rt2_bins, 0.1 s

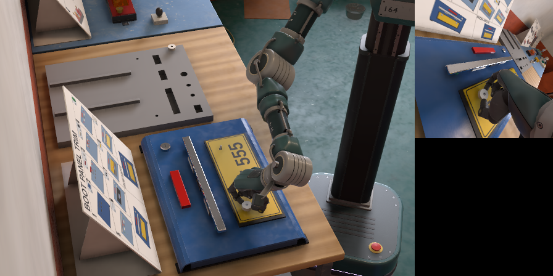R 564 -278 45, -4 3 -100, -40 -92 -1, 11, tips 13 29 107, 17 65 109, 7 45 63, -10 43 56, -22 41 51. Base. Camera 1623 -112 1271, -71 -18 -68, -26 97 1

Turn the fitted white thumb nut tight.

0 128 127 127 127 127 163 217 127 128 128 128 130 127 128 128 128 128 128 128 128 128 128 128 128 128
